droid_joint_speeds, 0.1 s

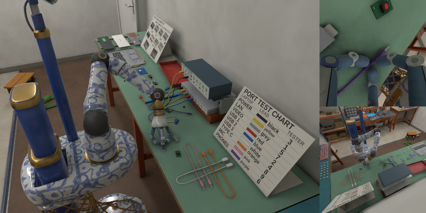R joints -79 62 -71 129 40 48 144, 356 -1 806, -12 -51 -85, -94 -22 26, 15, tips 0 -16 132, 14 8 132, -13 8 133. Torso joints 474. Base. Camera 26 -916 1722, 27 77 -57, 94 -35 -3

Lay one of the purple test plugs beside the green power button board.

[-0.08, -0.04, -0.12, -0.03, -0.09, 0.12, 0.04, 0.89, 0.000, 0.000, 0.000, 0.000, 0.000, 0.000, 0.000, 0.000, 0.000, -0.001, 0.000, 0.000, 0.00]
